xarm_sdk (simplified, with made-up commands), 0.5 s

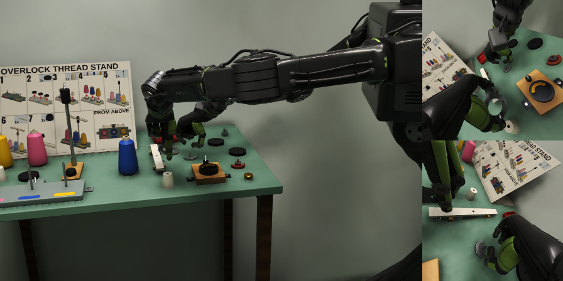R 592 -135 836, 8 -3 -100, 92 -39 9, 10, tips 17 29 106, 17 65 108, 7 43 74, -10 40 66, -22 39 60. L 609 30 890, -1 -1 -100, -30 95 0, 76, tips 15 -5 125, 23 -100 126, 6 -91 125, -10 -43 56, -22 -42 51. Base. Camera 285 1137 1332, 17 -92 -34, -98 -18 -1
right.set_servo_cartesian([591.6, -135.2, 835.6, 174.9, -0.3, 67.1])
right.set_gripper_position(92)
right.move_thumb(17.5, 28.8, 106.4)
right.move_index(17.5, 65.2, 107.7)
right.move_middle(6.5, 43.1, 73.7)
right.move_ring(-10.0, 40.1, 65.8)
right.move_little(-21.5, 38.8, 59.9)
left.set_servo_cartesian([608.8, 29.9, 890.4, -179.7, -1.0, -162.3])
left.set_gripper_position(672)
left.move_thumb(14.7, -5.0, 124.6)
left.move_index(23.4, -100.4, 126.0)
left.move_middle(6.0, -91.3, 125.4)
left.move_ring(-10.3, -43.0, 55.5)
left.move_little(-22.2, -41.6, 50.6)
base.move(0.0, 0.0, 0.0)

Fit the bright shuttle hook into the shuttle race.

right.set_servo_cartesian([589.5, -134.8, 806.9, 175.0, -0.2, 67.1])
right.set_gripper_position(93)
right.move_thumb(17.5, 27.9, 106.2)
right.move_index(17.3, 65.0, 107.6)
right.move_middle(6.5, 43.2, 73.9)
right.move_ring(-10.1, 40.0, 65.8)
right.move_little(-21.3, 38.8, 59.9)
left.set_servo_cartesian([608.8, 29.6, 890.4, -179.7, -1.0, -162.3])
left.set_gripper_position(535)
left.move_thumb(15.6, -18.8, 124.4)
left.move_index(20.8, -95.0, 127.3)
left.move_middle(7.2, -84.2, 124.6)
left.move_ring(-10.4, -43.3, 55.1)
left.move_little(-21.7, -41.7, 51.0)
